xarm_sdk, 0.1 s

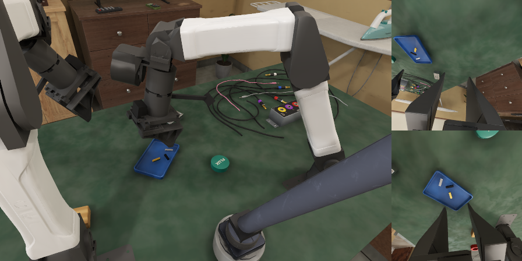R 273 56 897, -2 19 -98, -99 -15 -1, 44. L 389 240 937, 21 -43 -88, 87 50 -4, 46. Camera -145 192 1307, 67 -35 -66, -42 -91 5
right.set_servo_cartesian([272.9, 55.8, 896.8, -179.2, 11.2, -81.5])
right.set_gripper_position(495)
left.set_servo_cartesian([389.3, 240.2, 937.3, -177.7, 28.5, 120.9])
left.set_gripper_position(527)

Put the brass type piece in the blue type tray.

right.set_servo_cartesian([267.4, 46.1, 906.8, -179.2, 11.2, -81.5])
